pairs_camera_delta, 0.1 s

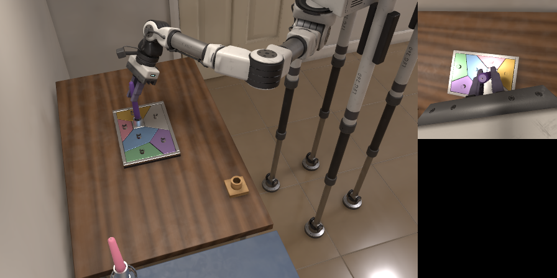R -243 -138 1352, -40 81 42, -58 -58 57, 16. Base. Camera 1030, 0 -69 -73

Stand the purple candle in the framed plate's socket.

position x=+0 y=+7 z=+8 rotation rx=+0.0 ry=+0.1 rz=-0.1 grip=-16 | base forward=+0 left=+0 turn_left=+0.0
